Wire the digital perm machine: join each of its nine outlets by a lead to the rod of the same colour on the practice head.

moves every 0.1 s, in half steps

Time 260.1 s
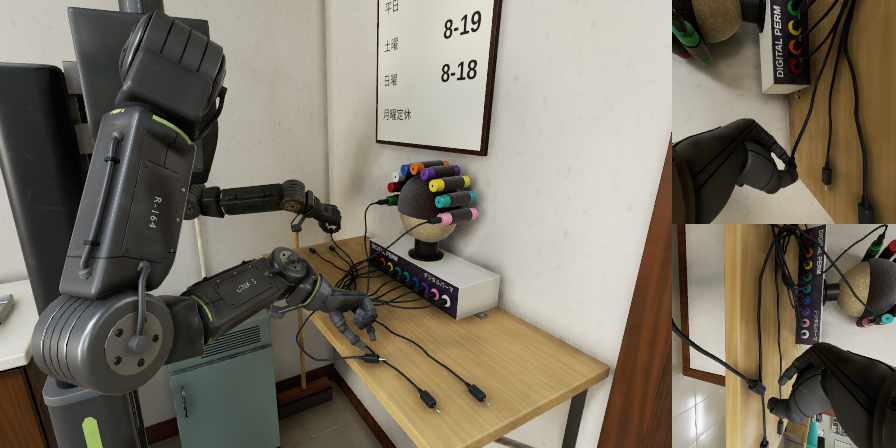C517 R512601394554573458562500579010t513524604i513555605m505537562r492534556l482533550e440556322 L495590523504573568400500505002t513471604i513450605m505463554r492466548l482466544e394556494

L486444420499544502500
L487446418499546502500
L486446420499546502500
L486446420500546500500
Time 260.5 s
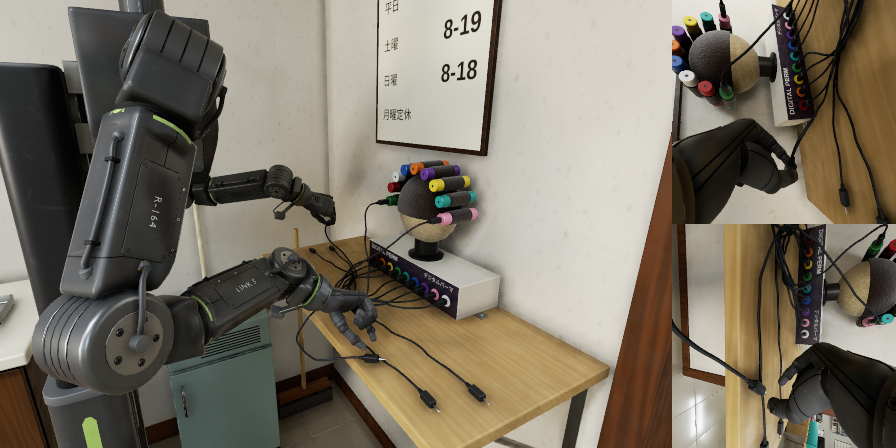C517 R512601394554573458562500579010t513524604i513555605m505537562r492534556l482533550e440556323 L493579509522573565405500532002t513471604i513450605m505462553r492465547l482466543e388550501

L489446419500544500500
L493446416500544500500
L504446406500544500500
L518448397500542500500
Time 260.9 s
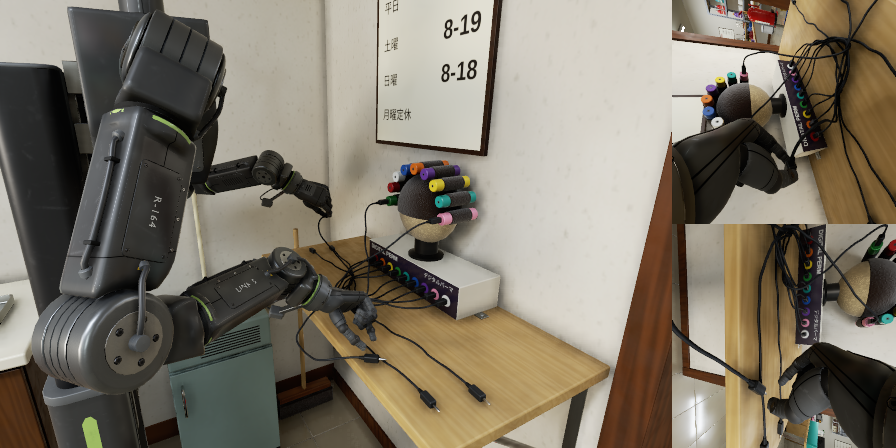C517 R512601394554573458562500579010t513524604i513555605m505537562r492534556l482533550e440556323 L492569495538573557417500556002t513471604i513450605m505462553r492465547l482466543e388544507

L533452389499538502500
L543456385499534502500
L548460385499530502500
L549462384500530500500
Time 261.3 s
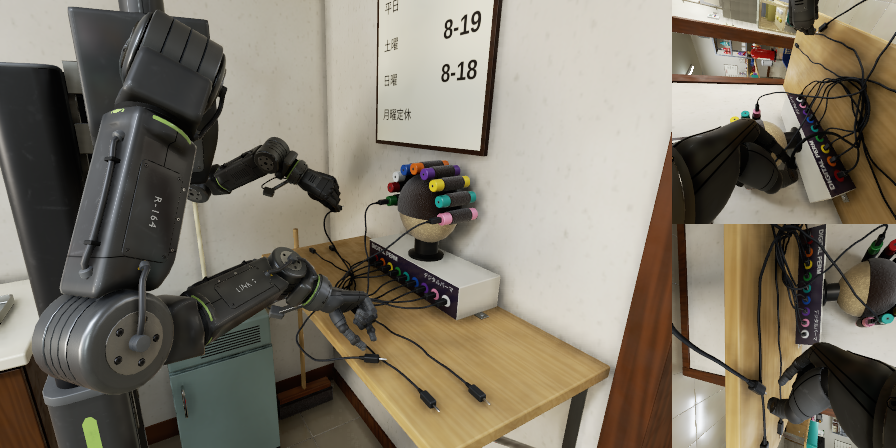C517 R512601394554573458562500579010t513524604i513555605m505537562r492534556l482533550e440556323 L499561477549573548430500571002t513471604i513450605m505462553r492465547l482466543e402548506

L550462386500528500500
L551462387500528500500
L559464391500526500500
L569468396500524500500
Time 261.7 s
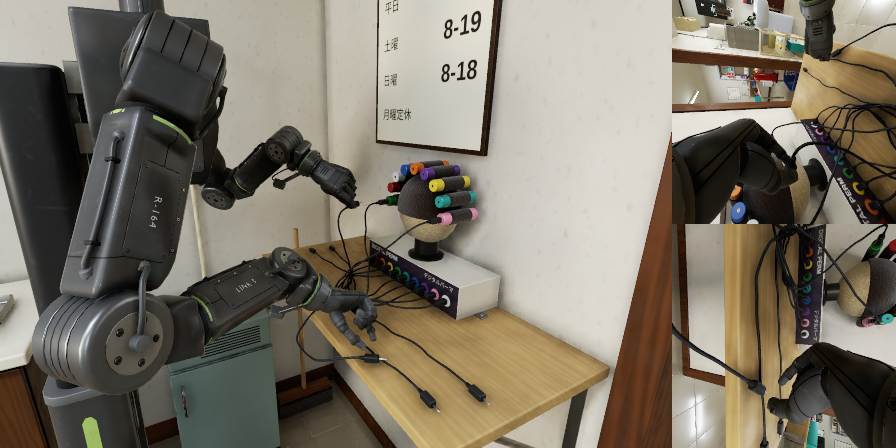C517 R512601394554573458562500579010t513524604i513555605m505537562r492534556l482533550e440556323 L509554458556573539443500582002t513471604i513450605m505462553r492465547l482466543e421551498

L580476406500522500500
L591482416500518500500
L602488430500514500500
L607492446500512500500e580460482
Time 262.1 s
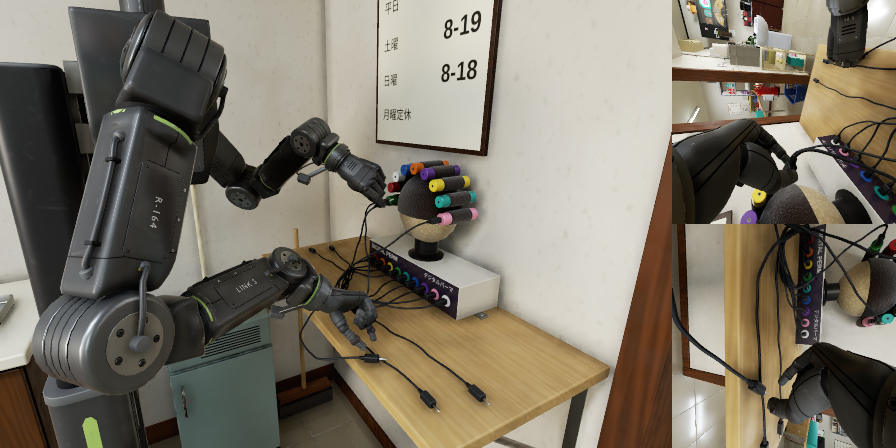C517 R512601394554573458562500579010t513524604i513555605m505537562r492534556l482533550e440556323 L525550443560573533452499588002t512471604i513450605m505462553r492465547l482466543e440548489

L604498471e567450504
L590504493
L570506508
L548506511
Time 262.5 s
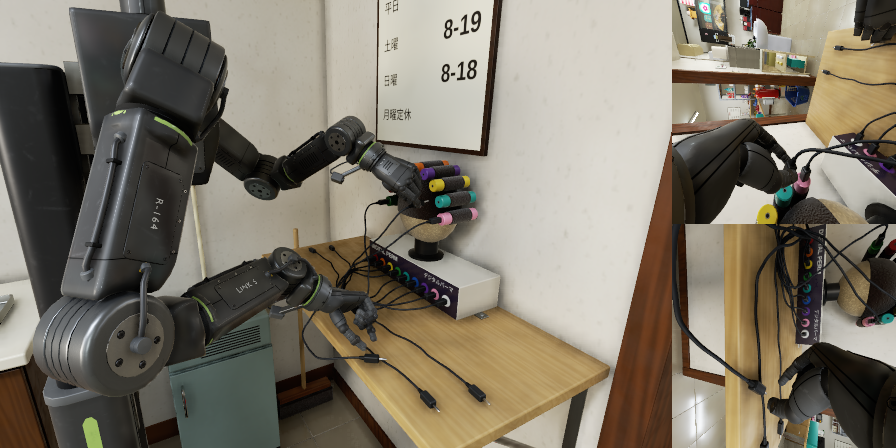C517 R512601394554573458562500579010t513524604i513555605m505537562r492534556l482533550e440556323 L542550440560573531455499589002t512471604i513450605m505462553r492465547l482466543e452541486

L526504506
hold
hold
hold
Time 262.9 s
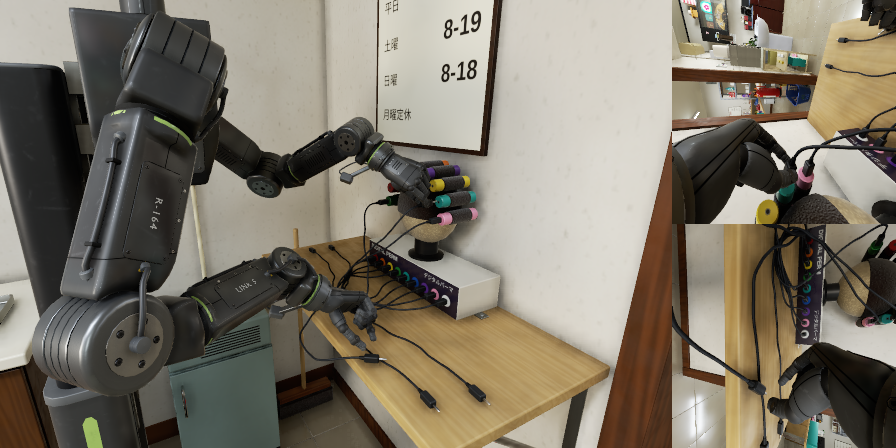C517 R512601394554573458562500579010t513524604i513555605m505537562r492534556l482533550e440556323 L545550441561573531455500589002t512471604i513450605m505462553r492465547l482466543e453540486

hold
hold
hold
L496504494
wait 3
L499506497
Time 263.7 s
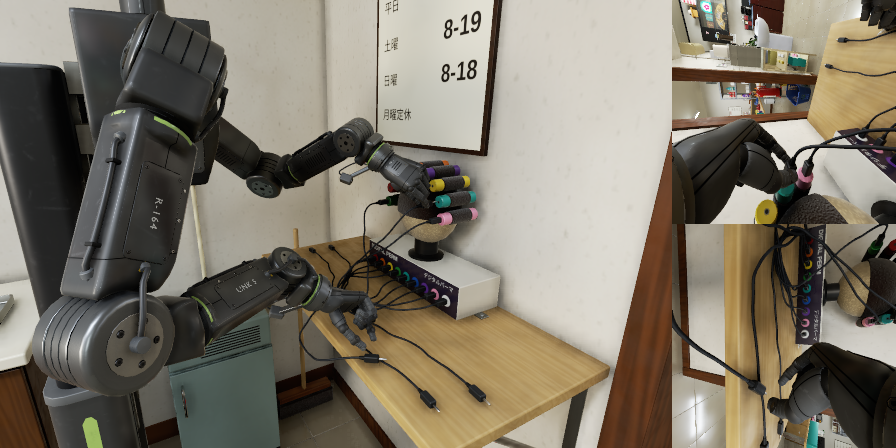C517 R512601394554573458562500579010t513524604i513555605m505537562r492534556l482533550e440556323 L545550441561573531455500589002t512471604i513450605m505462553r492465547l482466543e453540486

L499508497
L502508496
L502504496
L505502498
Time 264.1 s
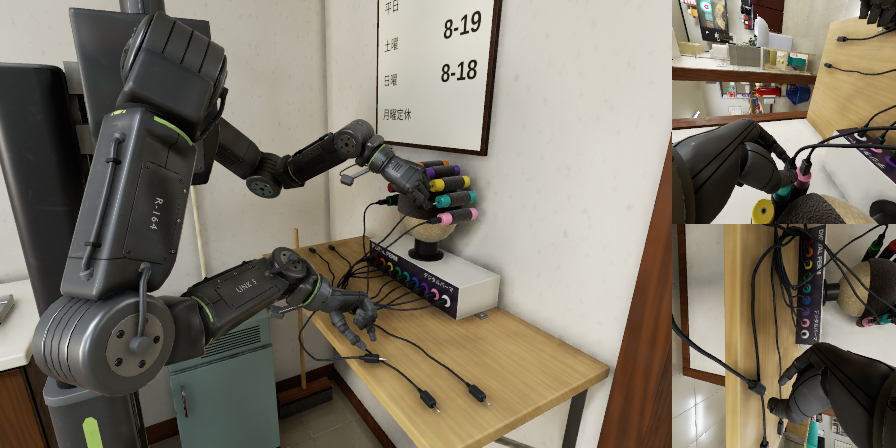C517 R512601394554573458562500579010t513524604i513555605m505537562r492534556l482533550e440556323 L546551442561573531455500589002t512471604i513450605m505462553r492465547l482466543e453541486

L507502499
L507502499
L507500499
L507498499
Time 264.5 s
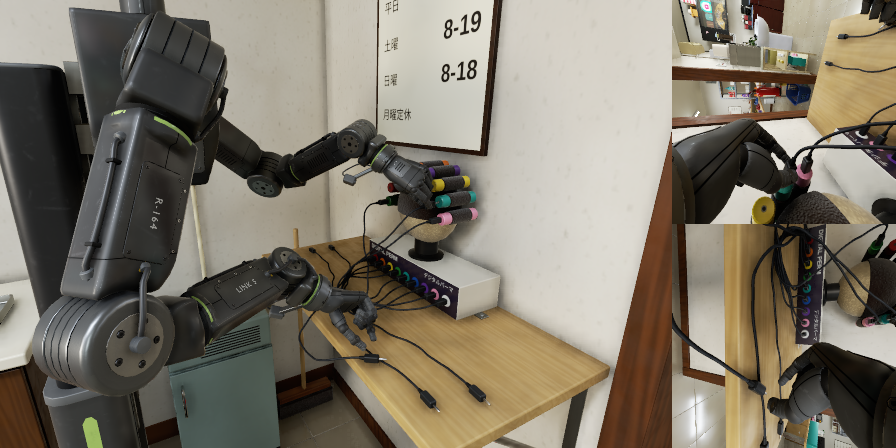C517 R512601394554573458562500579010t513524604i513555605m505537562r492534556l482533550e440556323 L547551442561573531455500589002t512471604i513450605m505462553r492465547l482466543e454540486

L507496499
L505498498
hold
hold
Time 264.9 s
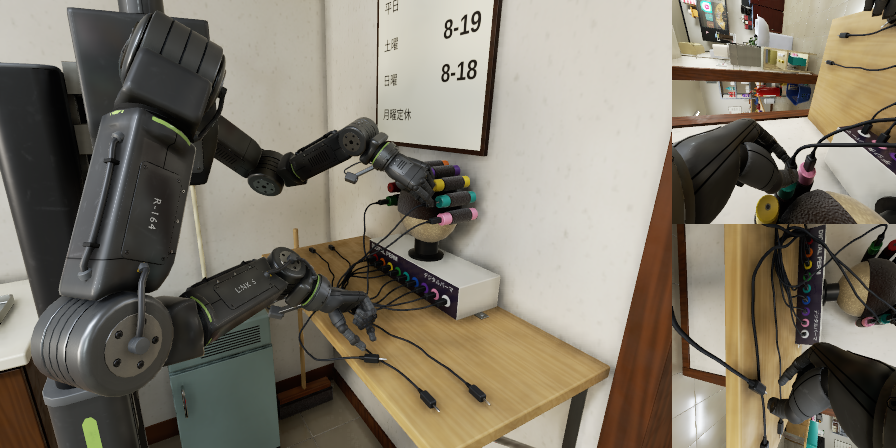C517 R512601394554573458562500579010t513524604i513555605m505537562r492534556l482533550e440556323 L548550443561573531455500589002t513471605i513450605m505462553r492465547l482466543e454539486

hold
L504504500t502480492i503518492m500501501r500499500l500499500
L507504504t503470485i505527485
L509504504t504468483i506529483
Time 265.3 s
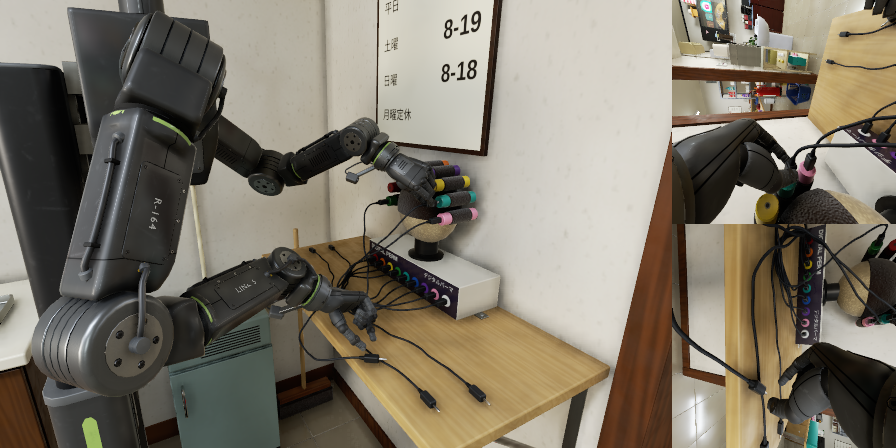C517 R512601394554573458562500579010t513524604i513555605m505537562r492534556l482533550e440556323 L549550443561573531455500589001t513470604i513451605m505463553r492465548l482465543e454539486

L509502504t504468483i506529483
L511502505m500499499
L514504507
L516506508l500500499
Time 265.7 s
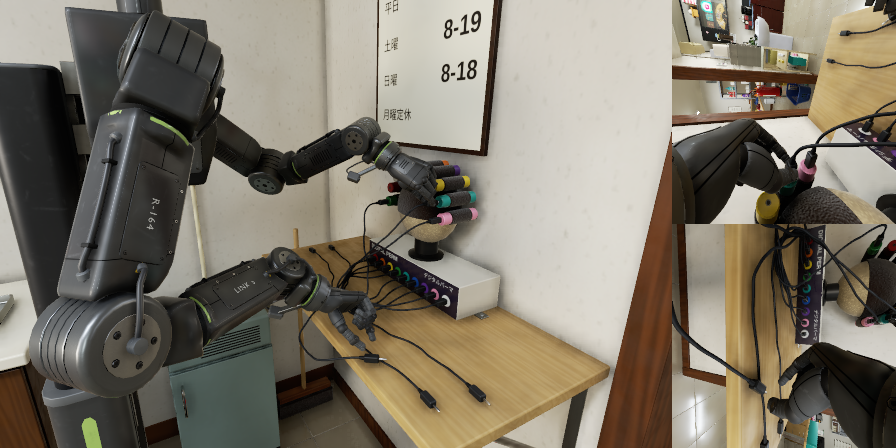C517 R512601394554573458562500579010t513524604i513555605m505537562r492534556l482533550e440556323 L550550444561573530455500589001t514470604i514451605m505462553r492465548l482465543e455538486

L518506509
hold
hold
hold
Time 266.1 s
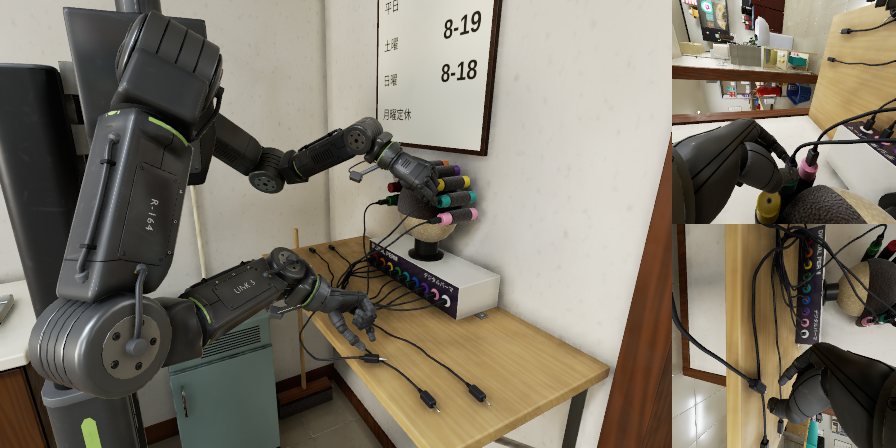C517 R512601394554573458562500579010t513524604i513555605m505537562r492534556l482533550e440556323 L551550444561573530455500590001t515469604i514451605m505462553r492464548l481465542e456538486

hold
L504506502t500484494i502517493
R502504496500498500500 L499504497t499500500i500501500
L497504496t500501500i500499500
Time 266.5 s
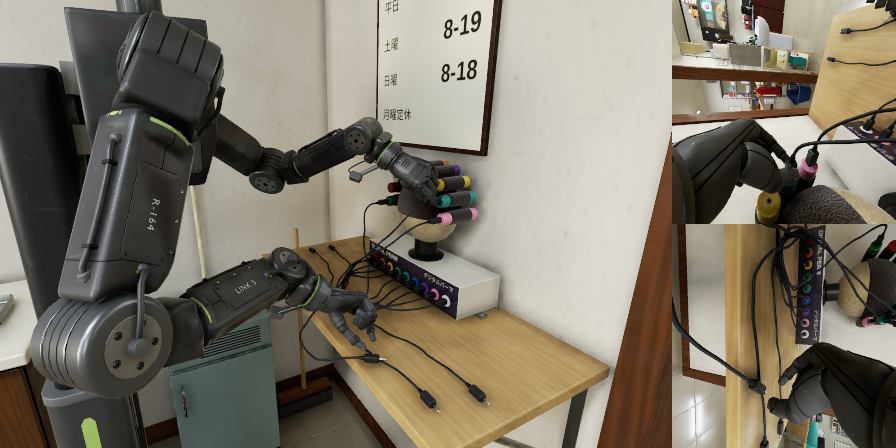C517 R512601394554573458561500579010t513524604i513555605m505537562r492534556l482533550e441556323 L551550444561573531455500589002t515470604i513449605m505462553r492464548l481465542e455538486

R500504496498496499500 L492502494t500502500i501499500
R496504494499496497500 L471494486t500502500i500499500
R495502493499494497500 L447486480t500503500i500499500
L416482485500498500500t500503500i500499499
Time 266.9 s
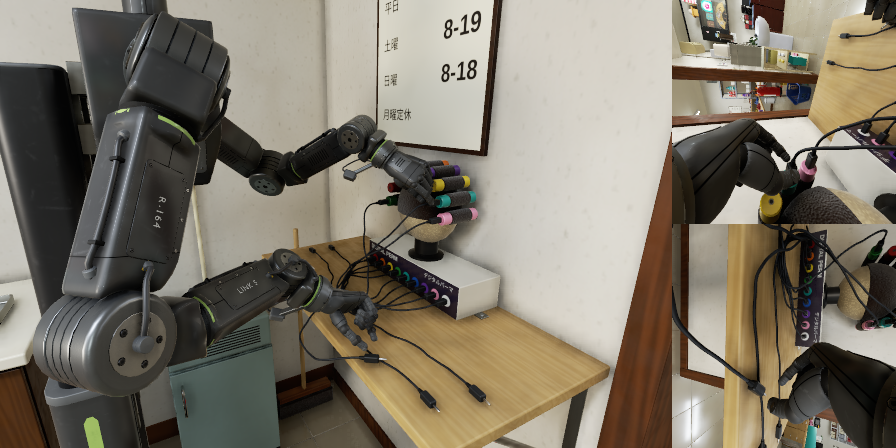C517 R513601394556572460559500581010t513524604i513555605m505537562r492534556l482533550e441555321 L546548443561573531455500589006t515473604i513446606m505462553r492464548l481465542e454539487

R495502493501494498500 L398486498500494500500i501500499
R496504496499494497500 L395500528502486501500t499503500i500499500m500501504r500500501l500501503
R498504495499494497500 L403516557502480501500m500502506r500502505
R500504496498494499500 L412530575501476503500i499500500m500502506l501502505
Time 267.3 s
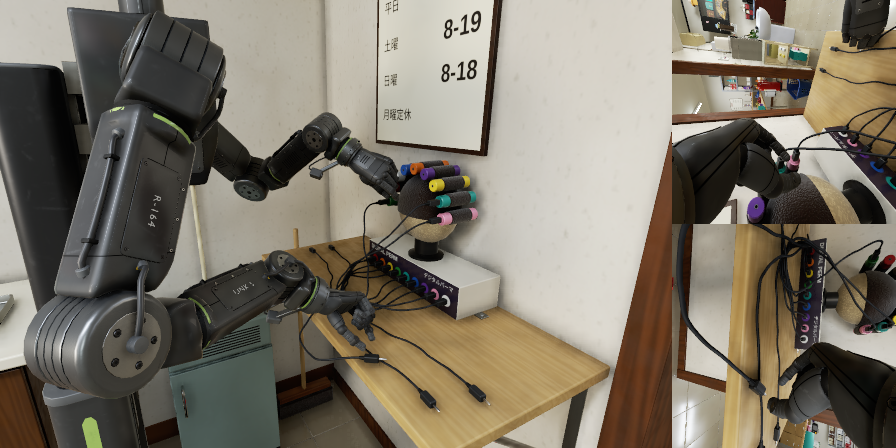C517 R512601394558571461556500583010t513524604i513555605m505537562r492534556l482533550e441555320 L528548450559573536447501585009t514476604i514445605m505464557r492466550l481466545e443544494

R501504494498494499500 L415536581501476503500t499501500i499500500r500501503l501501502
R498504495499492497500 L416536584501476503500m500501503r500500502l500500501
R498504495499492497500 L416534584502476501500m500500502r500500502l500500501
R496502494499492497500 L415534585502474501500t499500500m500500502
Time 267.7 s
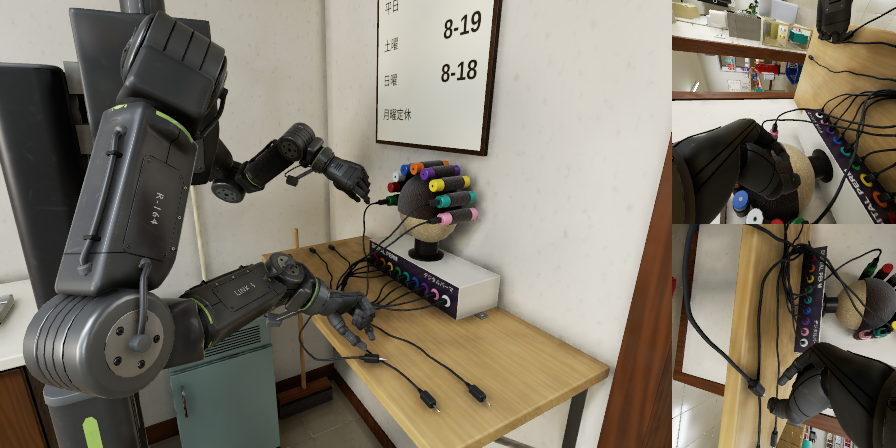C517 R512601394561570464551500586010t513524604i513555605m505537562r492534556l482533550e442554318 L513554466552573544435501576009t513476604i513445605m505465560r492466553l482467547e425547503

R499502493499492497500 L415534585502474501500r500500502
R499504493499492497500 L417536586503474504500m500499501l500500501
R499504493499492497500 L418536584504474502500m500499501l500500501
R499504493499492497500 L418538584502474501500r500500501l500500501
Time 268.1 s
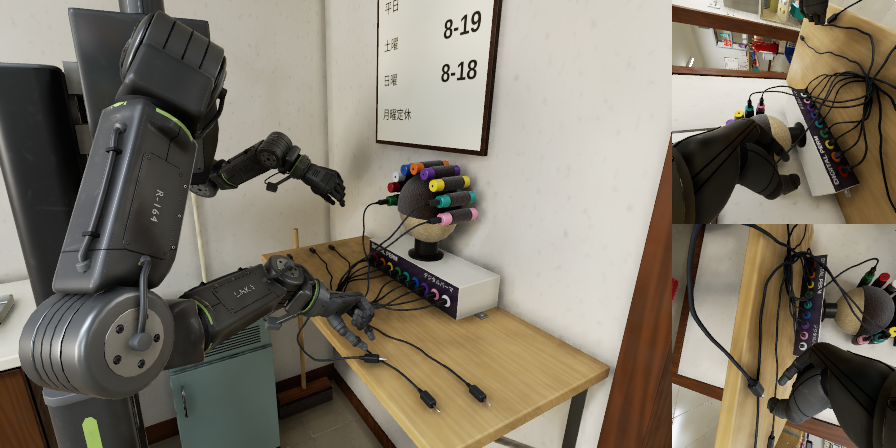C517 R512601394564569466547500588010t513524604i513555605m505537562r492534556l482533550e444552316 L498559482544573552424500565009t513476604i513445605m506464562r492466555l482467548e404545510

R497504492499492497500 L419540583502472501500l501500502
R496504494501492498500 L426544573502466501500
R496504494501492498500 L437550560502460501500
R499504493499492497500 L450554547502456501500
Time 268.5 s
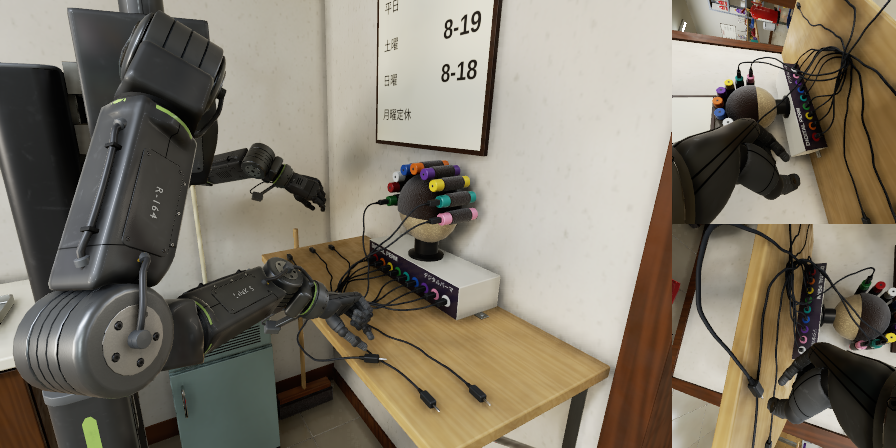C517 R512601394566568470542499591010t513524604i513555605m505537562r492534556l482533550e445551314 L485567496533573559412501547009t513476604i513445605m506464562r492466556l483467550e386539512

R499504493499494497500 L459556538501456503500
R499504493499494497500 L462558532501454503500
R498504495499494497500 L463558531502454501500
R498504495498494499500 L463558531502454501500
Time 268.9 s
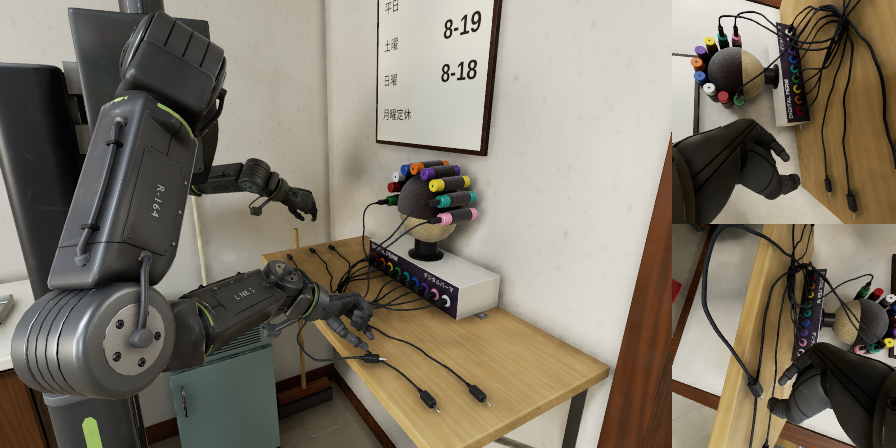C517 R512601394569567472538500592010t513524604i513555605m505537562r492534556l482533550e445550313 L478576503515574566402500522009t513476604i513445605m506464562r492466556l483467550e380543506

R498504495498494499500 L463556531502456501500
L464556531502456501500
R498504495501496498500 L464556531502456501500
R498504495501496498500 L464556531502456501500
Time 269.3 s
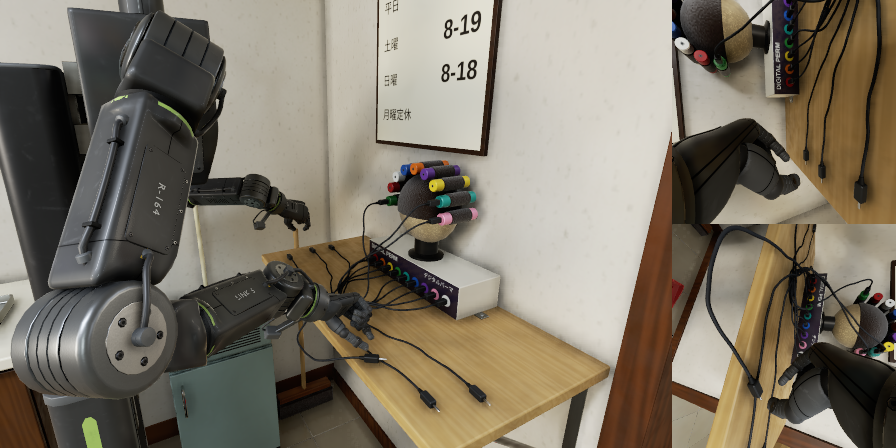C517 R512601394570567474535500594010t513524604i513555605m505537562r492534556l482533550e446549312 L471586510497573568400500495009t513476604i513445605m506464562r492466556l483467550e377548498

R497504492501496498500 L463558533501456503500
L464558531502456501500e511528463
R499504493501498498500 L468560529502460501500e511532450
R498504495500498500500 L478560518500472500500e512528457
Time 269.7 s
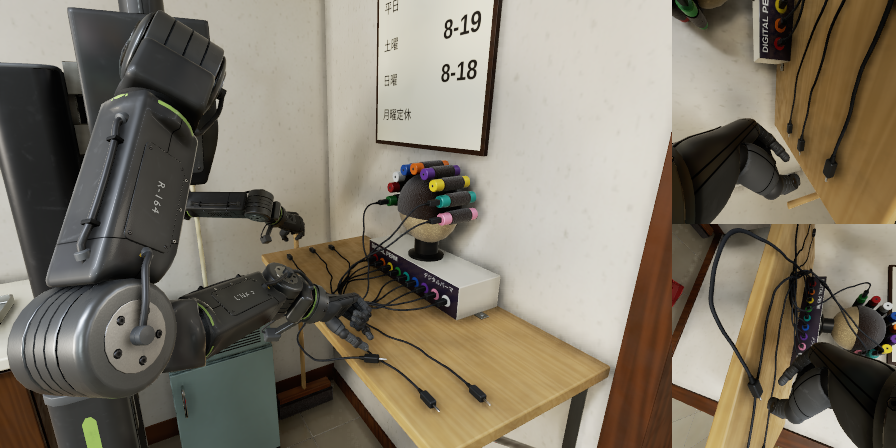C517 R512601394571566475533500594010t513524604i513555605m505537562r492534556l482533550e447549311 L465596517479573565405500469009t513476604i513445605m506464562r492466556l483467550e376553490

R498504495498498499500 L486556506
L495540497
hold
L500506496502500501500
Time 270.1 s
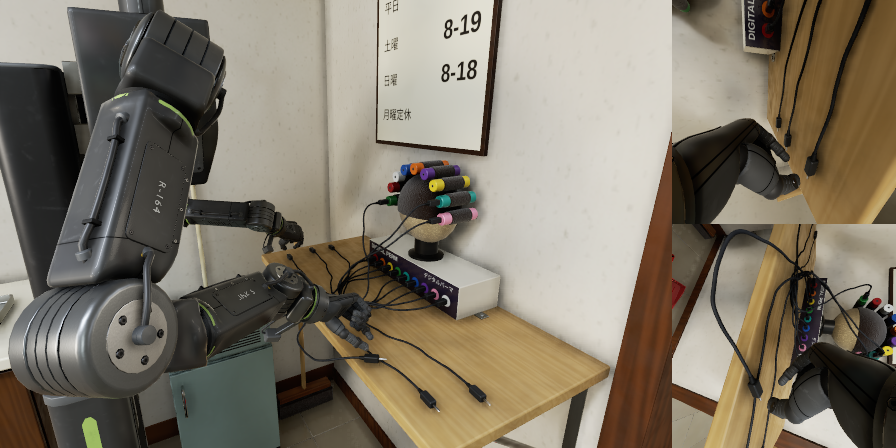C517 R512601394571566475532501595010t513524604i513555605m505537562r492534556l482533550e447549311 L464602517477573564406500466009t513476604i513445605m506464562r492466556l483467550e376556485

hold
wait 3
R499504493
R497506492 L500500496
hold
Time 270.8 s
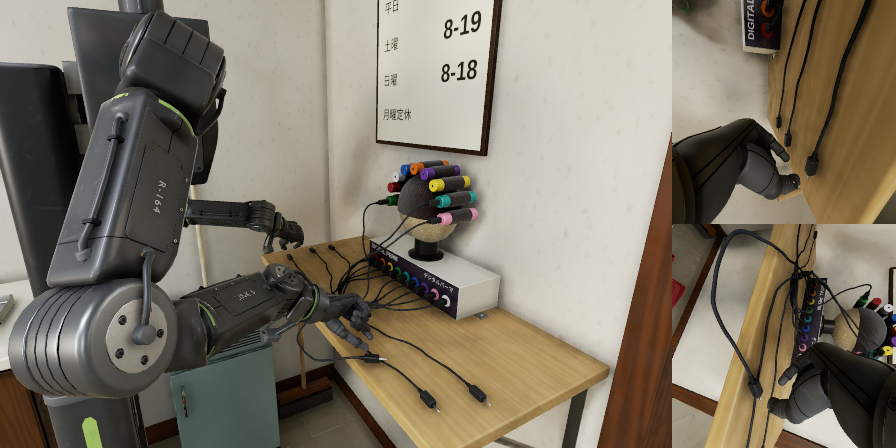C517 R512601394571566475532501595010t513524604i513555605m505537562r492534556l482533550e447548311 L464602517476573564406500466009t513476604i513445605m506464562r492466556l483467550e377556485

L500500496
hold
hold
R498514495
R498524495
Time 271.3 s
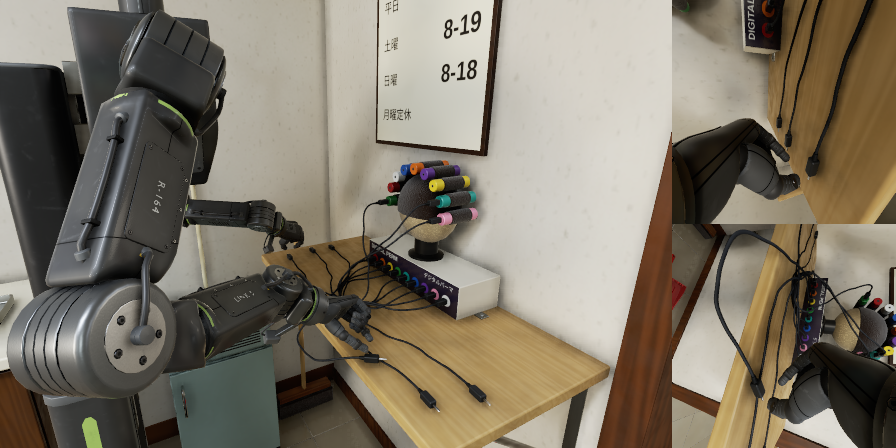C517 R512602394571566475532501595010t513524604i513555605m505537562r492534556l482533550e447549311 L464602517476573564406500466009t513476604i513445605m506464562r492466556l483467550e377556485

R498532495
R498534495503502499500
R498534495
R498528495
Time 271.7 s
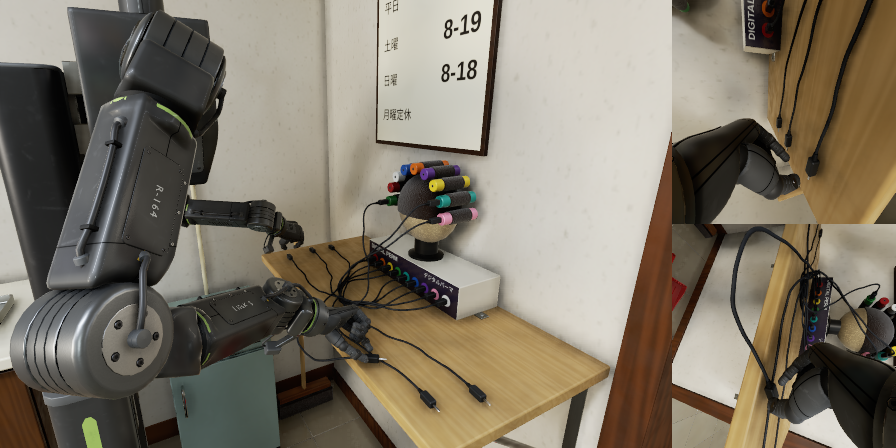C517 R511608394571566475533500594010t513524604i513555605m505537562r492534556l482533550e445550313 L464602517476573564406500466009t513476604i513445605m506464562r492466556l483467550e377556485

R500518496
hold
R498506495
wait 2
R498506495t499501500i500497500
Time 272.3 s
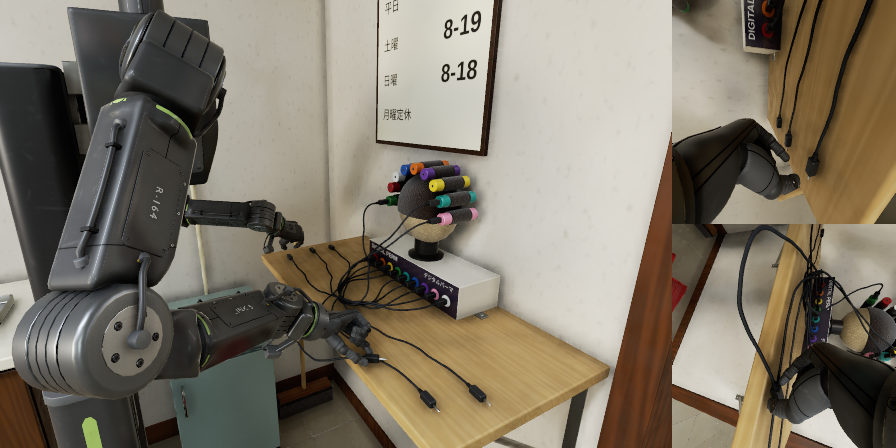C517 R512609394571566476533500594010t513524604i513555605m505537562r492534556l482533550e444551314 L464602517476573564406500466009t513476604i513445605m506464562r492466556l483467550e377556485

Rt499504500i500495500
R500506496i500495500
Ri500494500
Rt500503500i501494500
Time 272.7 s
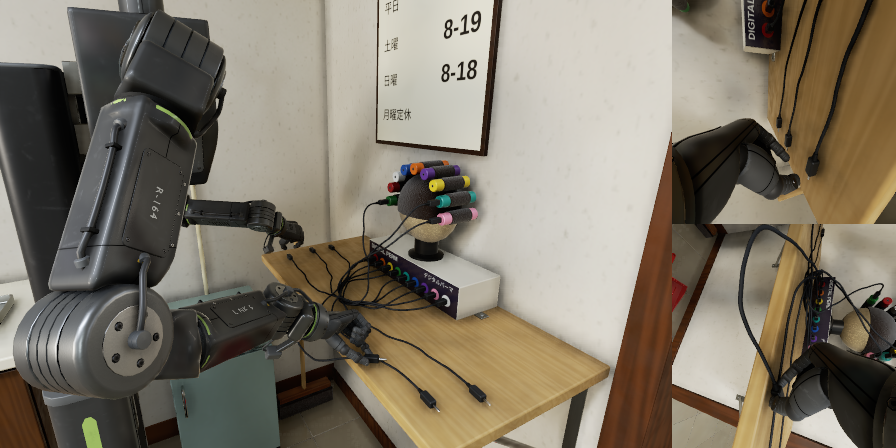C517 R512609394571566476533500594004t512527604i513551606m505537562r492534556l482533550e444551315 L464602517476573564406500466009t513476604i513445605m506464562r492466556l483467550e377556485

Rt501500500i500498499
Rt501505499i501494498m500500499r500500499l500500499
Rt501510497i501491496m500500497r500500497l500500498
Rt501512496i502489496l501500498
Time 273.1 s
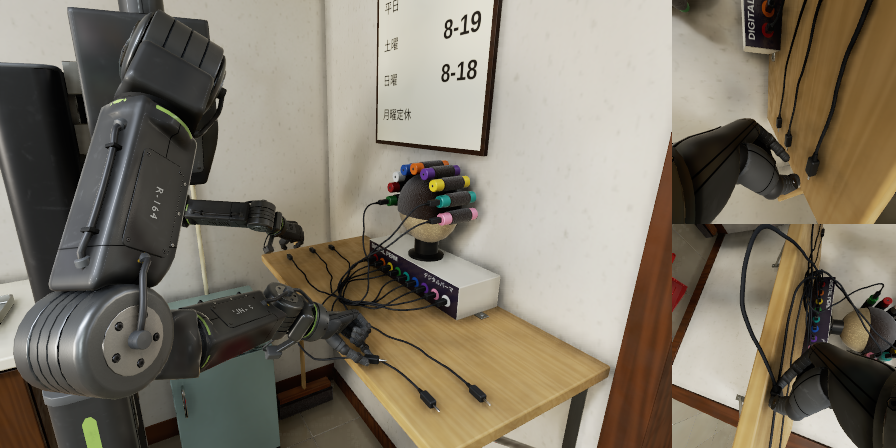C517 R512609394571566476533500594003t513527604i513549605m505537561r492534555l482533549e444551315 L464602517476573564406500466009t513476604i513445605m506464562r492466556l483467550e377556485

R498500495t501512496i502489496m500500497l501500498
R498484495500498500500m500500497r500500498l501501498
R498462495500496500500r500500498e536502500
R501434498500490500500m500500497r500500498l500500498
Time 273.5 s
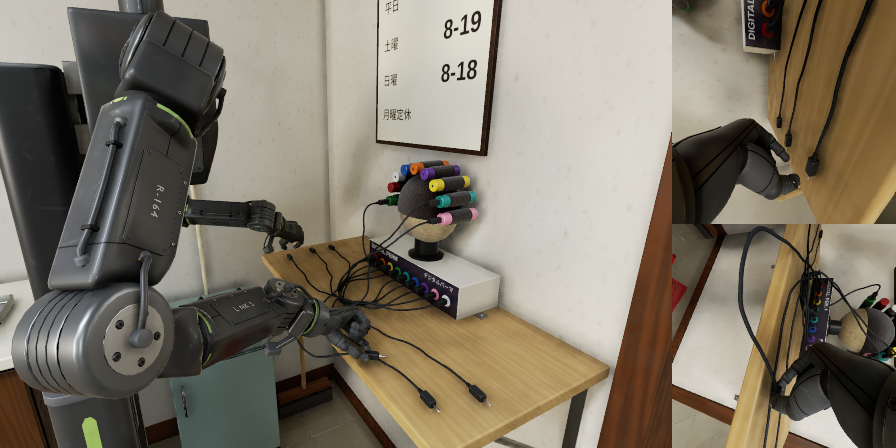C517 R512606394571566476532500595002t513528604i514548605m505537557r492534552l483534547e446550313 L464602517476573564406500466009t513476604i513445605m506464562r492466556l483467550e377556485

R503416504500484500500
R509404518499474502500m500500498r500500498l500500498
R514400534501466503500m500500498r500500498
R522404546500460504500
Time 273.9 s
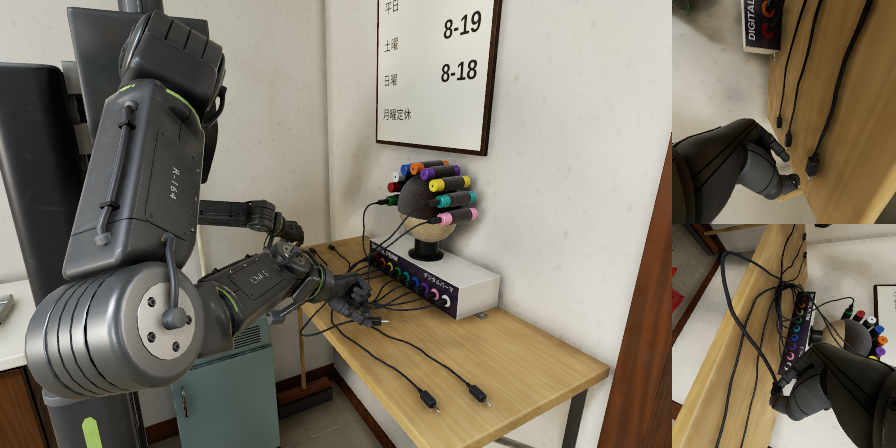C517 R513590398573567486518501598002t513528604i514548605m505537555r492533550l482534545e458543306 L464602517476573564406500466009t513476604i513445605m506464562r492466556l483467550e377556485

R525408553500458504500m500500498r500501498l500501498
R525412557500458504500
R523414563502458505500
R512420575502462505500
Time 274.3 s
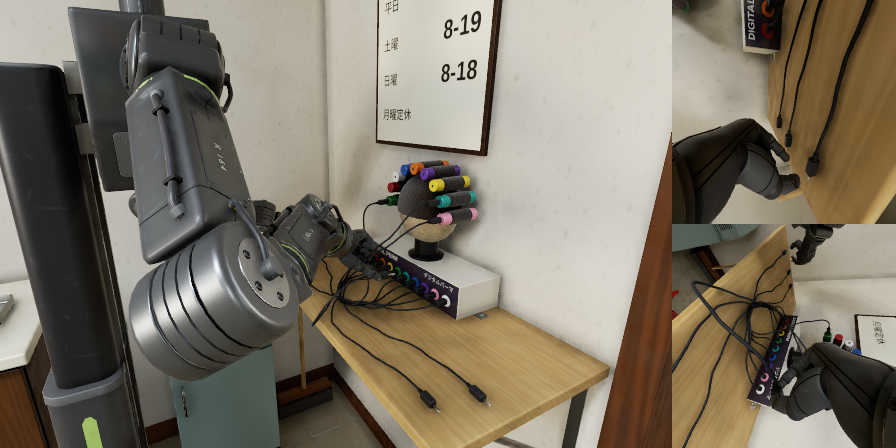C517 R517573410572569505492501600002t513528604i514548605m506537553r492534548l482535543e477537306 L464602517476573564406500466009t513476604i513445605m506464562r492466556l483467550e377556485

R500428589502466505500
R488438601502472505500m500501499r499501499
R481446607502476505500
R475452608500478504500
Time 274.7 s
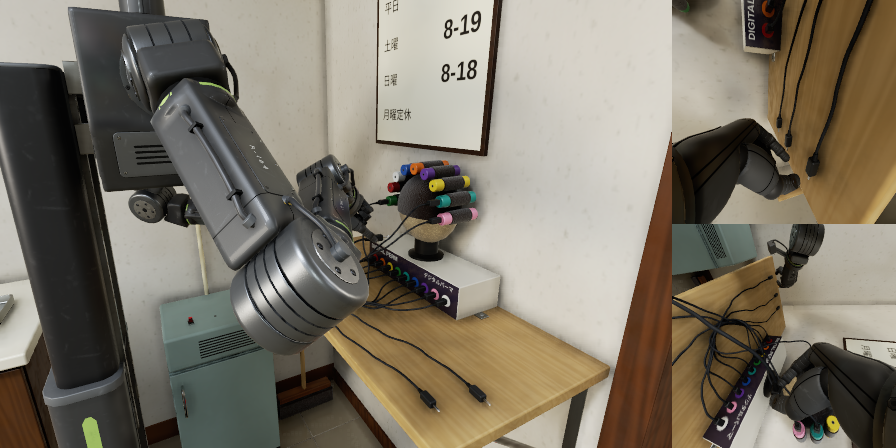C517 R516562428568572518474501597003t513528604i514548605m506538553r491535547l482535543e490541320 L464602517476573564406500466009t513476604i513445605m506464562r492466556l483467550e377556485

R474454610500480504500
R478456612500482504500
R483460612500482504500
R492466615499484506500
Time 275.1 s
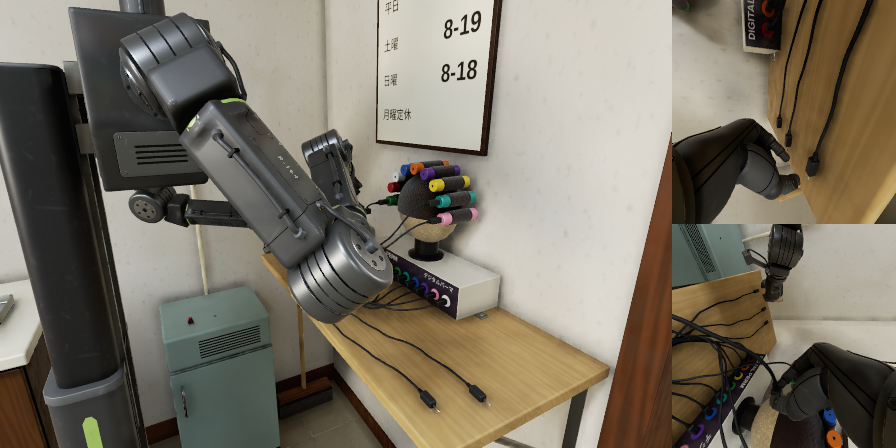C517 R512554449563573525463501593003t513528604i514548605m506538552r491535547l482535543e499547343 L464602517476573564406500466009t513476604i513445605m506464562r492466556l483467550e377556485

R505472616498488508500
R521480615498490508500
R534488611499492506500
R549496591
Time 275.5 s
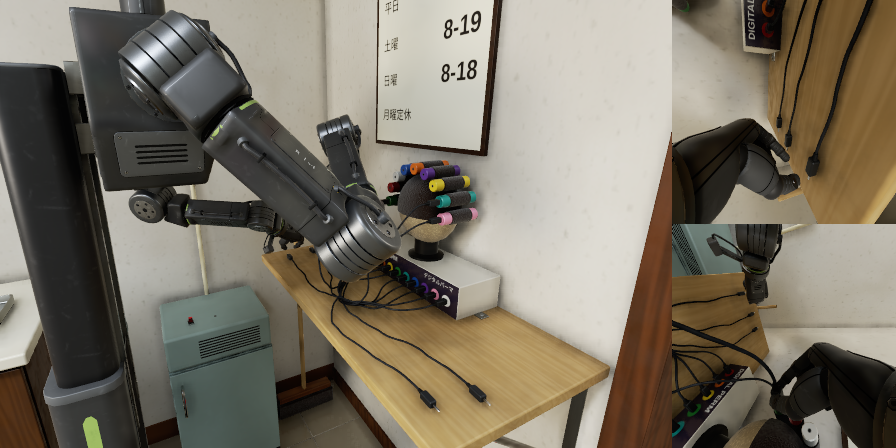C517 R515550471558577527456501590003t513528604i514548605m506538552r491535547l482535543e505544366 L464602517476573564406500466009t513476604i513445605m506464562r492466556l483467550e377556485

R556504568
R552506544
R541508525
R526506511
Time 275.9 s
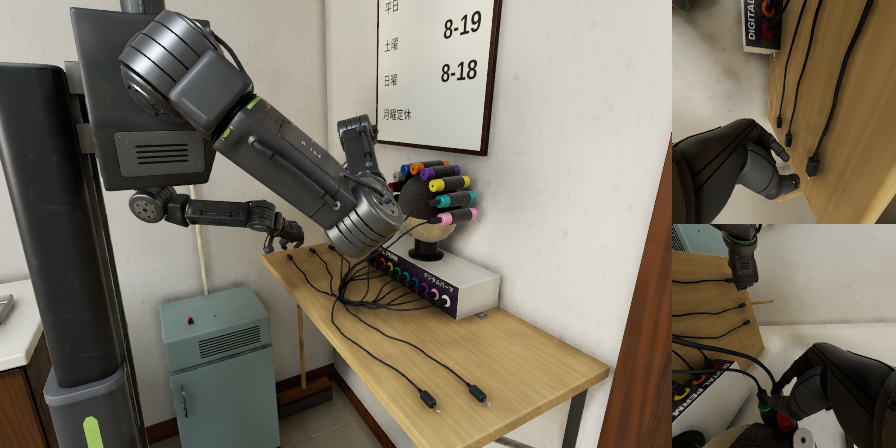C517 R523550482557577528455501589003t513528604i514548605m506538552r491535547l482535543e507540374 L464602517476573564406500466009t513476604i513445605m506464562r492466556l483467550e377556484

R513504502502500501500
hold
hold
hold
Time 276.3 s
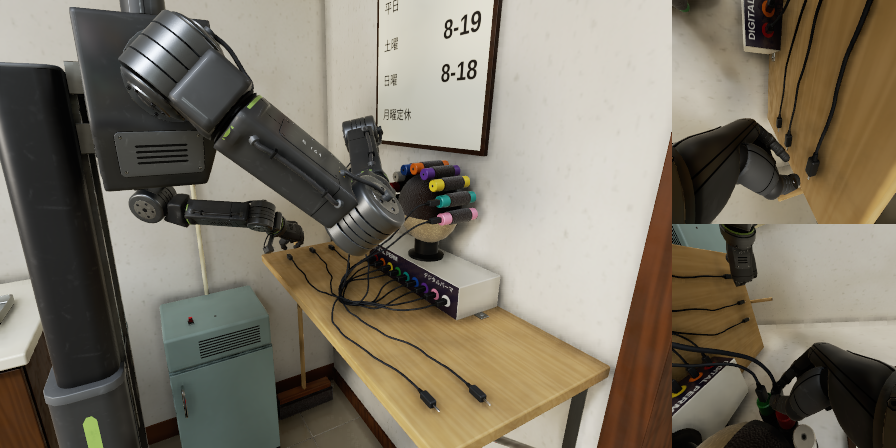C517 R525550482557577528455500589003t513528604i514548605m506538552r491535547l482535543e507540375 L464602517476573564406500466009t513476604i513445605m506464562r492466556l483467550e377556484

hold
R498498495 L498512495500496500500
R500496496 L497522492500494500500
R502496496 L497530492500492500500
R505498498 L497532492
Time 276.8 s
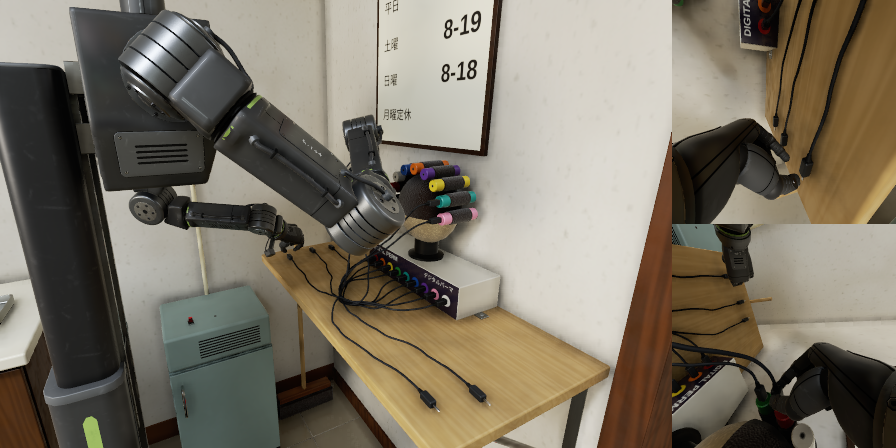C517 R525550482557577528455500589003t513528604i514548605m506538552r491535547l482535543e507540375 L464605517474573563407500463009t513476604i513445605m506464562r492466556l483467550e378557483

R507500499 L498530495
R506500501 L498526495
R506500501
R507500499 L498508495
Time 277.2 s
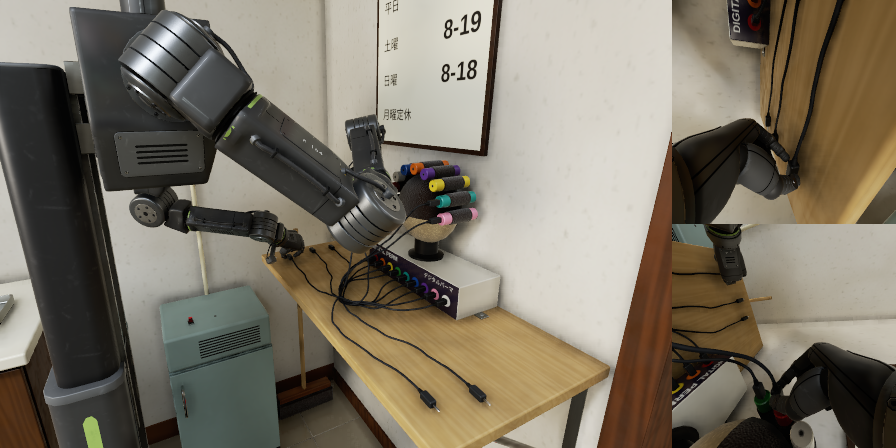C517 R527550483557577528455500589003t513528604i514548605m506538552r491535547l482535543e508539376 L464609517474573563408500462009t513476604i513445605m506464562r492466556l483467550e378558481

R509502500
R509502500
hold
hold
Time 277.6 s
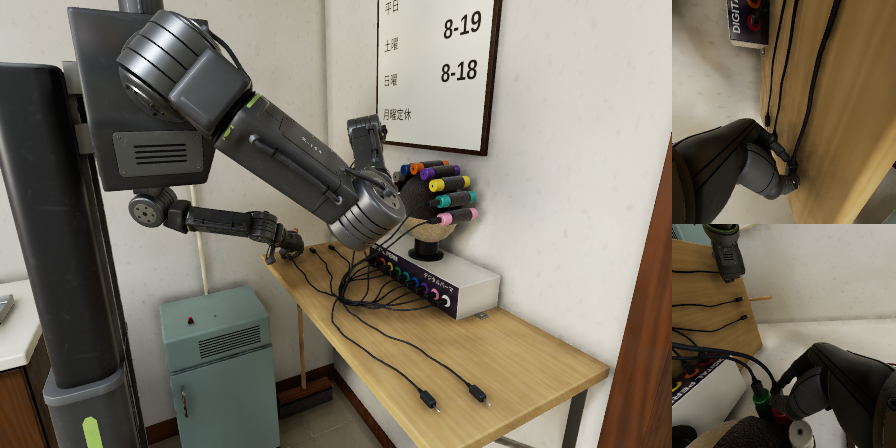C517 R528549484557577529455500589003t514528604i514548605m506538552r491535547l482535543e508538376 L463609517474573563408500462009t513476604i513445605m506464562r492466556l483467550e378558481

hold
hold
R508504497t501515495i502486495m500500501r500501500
R512506499t502524490i504477489m500499501r500501501l500500501
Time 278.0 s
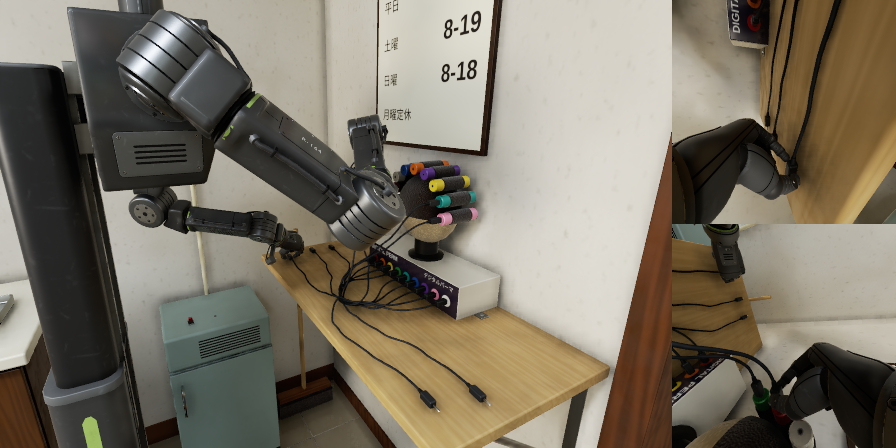C517 R528549484557577529455500589002t514528604i514548605m506538553r491535547l482535543e508538377 L463609517474573563408500462009t513476604i513445605m506464562r492466556l483467550e379558481

R516506499t503531485i506470483
R516504499t503531484i506470482
R516502499i506469482r500500499l500500499
R520504501t503530484
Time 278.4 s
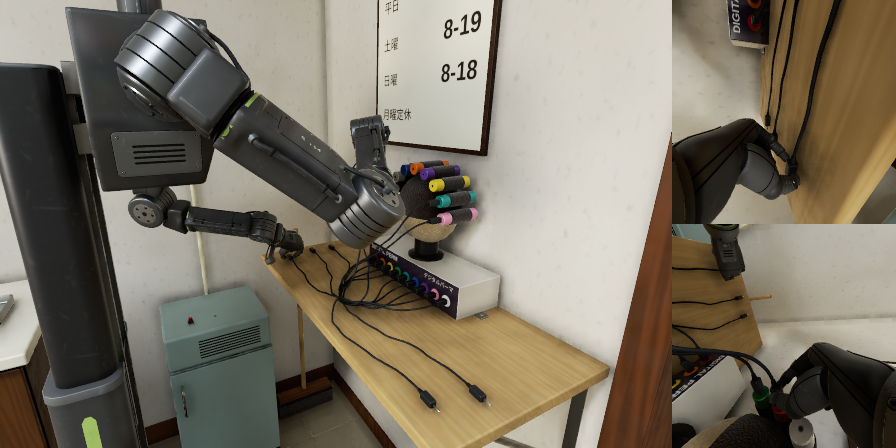C517 R529550485557577529455500589001t515530604i514548605m506537553r491536547l481535543e508538377 L463609517474573563408500462009t513476604i513445605m506464562r492466556l483467550e379558481

R521504502m500501499
R524504501
R522504500
hold
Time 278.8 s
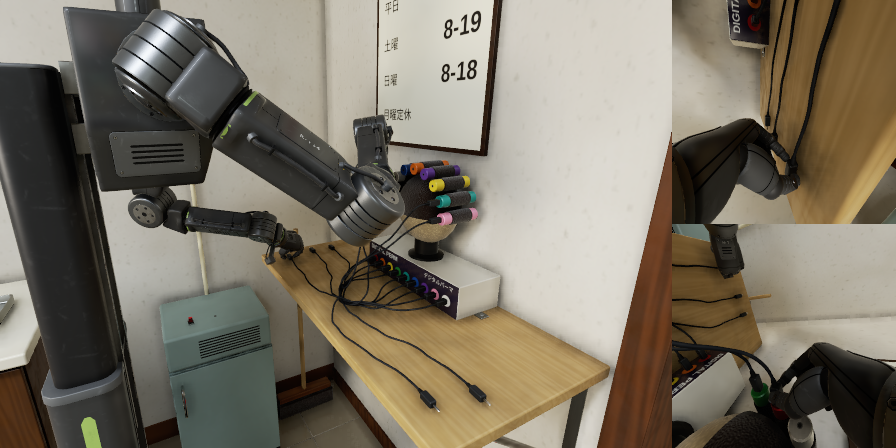C517 R530550485557577529454500589001t516530603i514549606m506538552r491536547l481535543e509537377 L463609517474573563408500462009t513476604i513445605m506464562r492466556l483467550e379558481

hold
R509506495t501523490i504475487 L502504496t500498500i500503500
R503504495t500508498i501491497 L504506497t500496500i500505500
R499504493t500499500i500501500 L504506497t500496500
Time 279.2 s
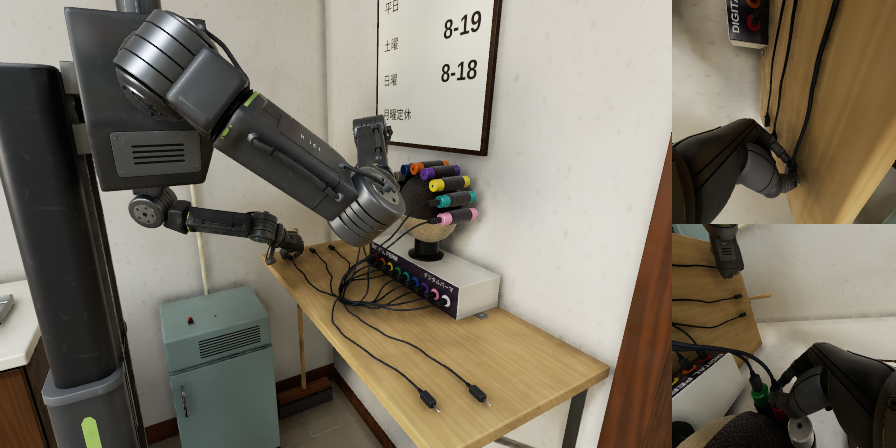C517 R530550485557577529455500589002t515529604i514550606m506538552r491536547l481535543e509537377 L463610517474573563408500462006t513474604i513448605m506464562r492466556l483467550e379558481

R495502491t500499500i500501500 Lt500496500i501505500
R478494478t500498500i500501500 L497502496t500496500i501505500
R457486461500502500500t500498500i500501500 Lt500501500
R443482434500506500500t500496500i500503499m500499502r500499501l500500501 Lt501496498i501504498
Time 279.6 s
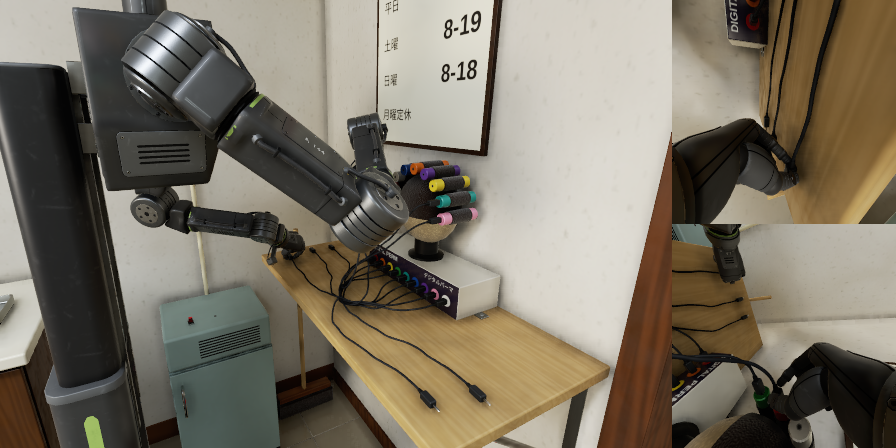C517 R526548481557577528455500590005t515527604i514553606m506538552r491536547l481535543e508539375 L464610517474573563408500462004t512474605i513450606m506464562r492466556l483467550e379558481

R445486408500510500500t499496500i499503499m500499505r500498503 Lt501491497i501508496m500500498r500500498l500500498
R470500389500516500500t498497500i499502499m500498506r500499505l500499503 Lt502487496i502510496m500500497
R500518377500522500500i499501500m500499506r500499504l501498505 L500498496r500500497
R522530375500528500500t498499501m500499503 L500480496500504500500m500500497l500500498
